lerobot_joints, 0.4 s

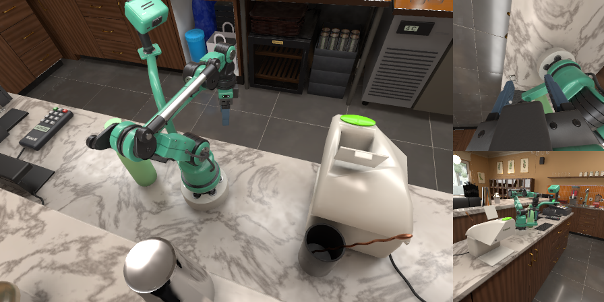R joints -32 -38 87 1 99 51, 123 83 195, -14 -6 -99, -31 -94 10, 52. Camera -41 -430 700, 18 60 -78, 91 -40 -10
{"j1.pos": -32.1, "j2.pos": -38.3, "j3.pos": 87.0, "j4.pos": 1.5, "j5.pos": 98.7, "j6.pos": 50.9, "grip.pos": 68}

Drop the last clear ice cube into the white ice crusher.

{"j1.pos": -54.6, "j2.pos": -23.5, "j3.pos": 114.6, "j4.pos": 6.4, "j5.pos": 98.9, "j6.pos": 68.4, "grip.pos": 68}
